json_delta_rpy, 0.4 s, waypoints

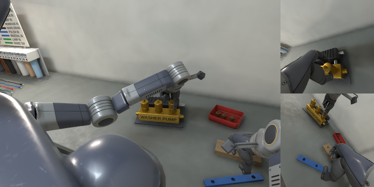R 447 -340 96, 0 0 -100, 84 54 0, 22, tips 17 21 107, 17 72 108, 6 44 74, -10 40 66, -21 39 59. L 639 -39 107, 0 0 -100, -73 -68 0, 34, tips 15 -22 124, 24 -70 125, 6 -71 125, -10 -41 66, -22 -39 60. Base. Camera -1 -334 594, 69 51 -51, 54 -84 -11

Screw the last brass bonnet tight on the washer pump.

{"right": {"position": {"x": -0.1, "y": 1.2, "z": 0.5}, "rotation": {"roll": -0.1, "pitch": 0.0, "yaw": 0.0}, "thumb": {"thumb_x": 0.6, "thumb_y": -0.1, "thumb_z": -0.3}, "index": {"index_x": 0.0, "index_y": 0.2, "index_z": 0.1}, "middle": {"middle_x": 0.0, "middle_y": 0.0, "middle_z": 0.3}, "ring": {"ring_x": 0.0, "ring_y": 0.1, "ring_z": 0.5}, "little": {"little_x": -0.5, "little_y": 0.0, "little_z": -0.6}}, "left": {"position": {"x": -1.1, "y": 1.4, "z": -1.3}, "rotation": {"roll": 0.0, "pitch": 0.1, "yaw": -41.8}, "grip": 0.15, "thumb": {"thumb_x": 3.5, "thumb_y": -35.3, "thumb_z": -12.2}, "index": {"index_x": -2.3, "index_y": 17.4, "index_z": -4.9}, "middle": {"middle_x": 0.0, "middle_y": 15.7, "middle_z": -6.7}, "ring": {"ring_x": 0.0, "ring_y": 0.0, "ring_z": -4.3}, "little": {"little_x": 1.2, "little_y": 0.0, "little_z": -3.2}}, "base": {"forward": 0.1, "left": 0.0, "turn_left": 0.0}}
